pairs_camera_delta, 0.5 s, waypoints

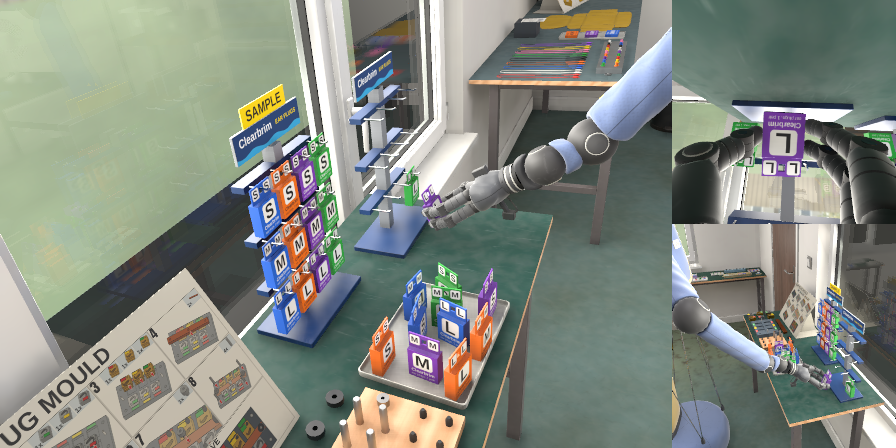R 238 -34 1237, -66 31 68, -51 49 -71, 49, tips 0 -37 176, 15 35 178, -15 35 178. Base. Camera 692, -13 -86 -50

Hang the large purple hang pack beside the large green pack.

position x=-15 y=-19 z=+25 rotation rx=-1.8 ry=+3.6 rz=-2.4 grip=-15 thumb thumb_x=+0 thumb_y=+7 thumb_z=-2 index index_x=+0 index_y=-6 index_z=-1 middle middle_x=+0 middle_y=-5 middle_z=-1 | base forward=+0 left=+0 turn_left=+0.0
